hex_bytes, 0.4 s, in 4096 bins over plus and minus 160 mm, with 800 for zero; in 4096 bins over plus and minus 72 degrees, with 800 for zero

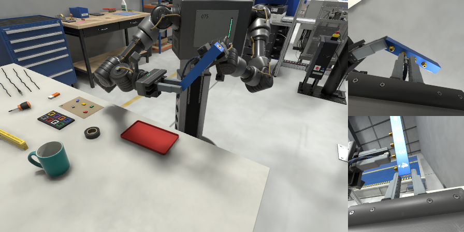R 26 261 525, 89 -9 -45, -45 4 -89, 24. L 79 212 543, -45 4 -89, 69 -63 -37, 12. Camera 560, 2 57 82, 100 -3 0

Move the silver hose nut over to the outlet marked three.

800800800800800800FFA8137CC814800800800FFF
